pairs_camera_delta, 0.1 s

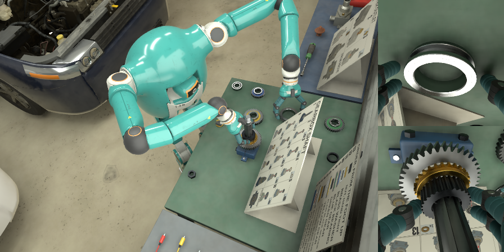R 242 38 1161, 61 45 65, 25 -89 38, 50, tips 0 -28 145, 12 37 149, -12 42 146. L 455 -54 1292, 13 88 46, 99 -12 -7, 91, tips 0 54 145, 12 -54 147, -12 -54 147. Base. Camera 1907, -19 -57 -80

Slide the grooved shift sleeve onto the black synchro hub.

R: position x=+0 y=+0 z=+1 rotation rx=+0.0 ry=-0.1 rz=+0.0 grip=-15 thumb thumb_x=+0 thumb_y=+14 thumb_z=-4 index index_x=+0 index_y=-19 index_z=-3 middle middle_x=+0 middle_y=+0 middle_z=+0 | L: position x=+0 y=+0 z=+0 rotation rx=+0.0 ry=-0.2 rz=+0.1 grip=-3 thumb thumb_x=+0 thumb_y=-1 thumb_z=+0 index index_x=+0 index_y=+9 index_z=+0 middle middle_x=+0 middle_y=+0 middle_z=+0 | base forward=+0 left=+0 turn_left=+0.0
